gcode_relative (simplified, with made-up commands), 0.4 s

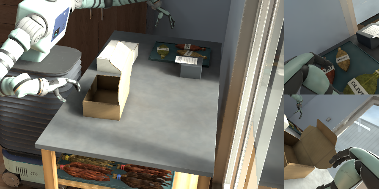R 370 -503 178, 44 37 -82, 62 54 57, 55, tips 12 5 105, 18 73 105, 3 73 105. L 605 407 148, 3 -32 -95, -100 -9 0, 80, tips 12 7 104, 18 -85 106, 3 -86 105. Base. Camera 869 -1749 982, -15 84 -51, 98 20 4

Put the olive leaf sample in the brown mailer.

T2 G91 G1 X7.1 Y-19.5 Z-70.6 A-0.5 B-0.3 C1.9 S79.9
